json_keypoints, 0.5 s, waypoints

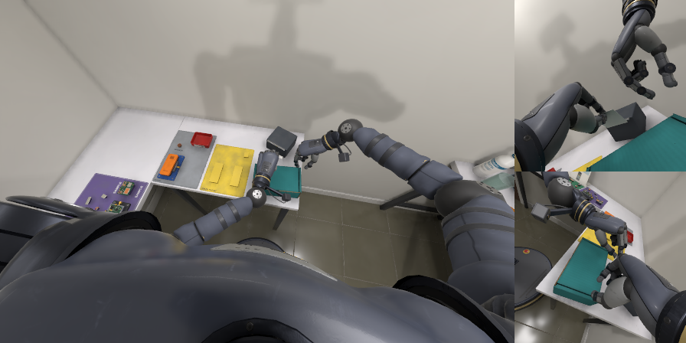R 493 -95 149, -17 1 -99, -1 100 2, 9, tips 15 29 125, 15 64 125, 6 44 74, -10 40 66, -21 39 60. L 517 20 151, 76 -10 -64, -64 4 -77, 0, tips 15 -41 123, 17 -51 125, 6 -45 63, -10 -43 56, -22 -42 51. Base. Head 12 62. Camera 112 13 767, 45 10 -89, 21 -98 0
{"right": {"points": [513.1, -96.1, 267.0, 492.9, -109.2, 148.5, 492.5, -79.9, 149.0], "thumb": [14.7, 29.4, 124.6], "index": [15.5, 64.0, 124.9], "middle": [6.4, 43.5, 74.1], "ring": [-9.8, 40.2, 66.0], "little": [-21.3, 39.3, 59.7]}, "left": {"points": [425.8, 32.0, 227.5, 511.0, 20.4, 143.2, 523.7, 19.6, 158.5], "thumb": [14.6, -40.6, 123.1], "index": [16.7, -50.6, 125.1], "middle": [6.5, -45.3, 62.8], "ring": [-10.2, -43.2, 56.0], "little": [-22.1, -42.1, 50.9]}, "base": [0.0, 0.0, 0.000], "head": [0.214, 1.089]}

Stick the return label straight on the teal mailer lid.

{"right": {"points": [513.4, -95.8, 264.1, 493.3, -108.9, 145.7, 492.9, -79.7, 146.1], "thumb": [14.6, 29.4, 124.6], "index": [15.3, 64.4, 125.0], "middle": [6.3, 43.3, 73.3], "little": [-21.0, 39.3, 59.8]}, "left": {"points": [342.5, -16.5, 203.7, 437.3, -6.1, 130.2, 447.8, -2.1, 147.1], "thumb": [16.5, -50.9, 119.2], "index": [18.7, -38.4, 120.1], "middle": [6.5, -44.9, 63.1], "ring": [-10.6, -42.6, 56.4], "little": [-21.8, -42.1, 51.0]}, "base": [0.1, 0.0, 0.000]}
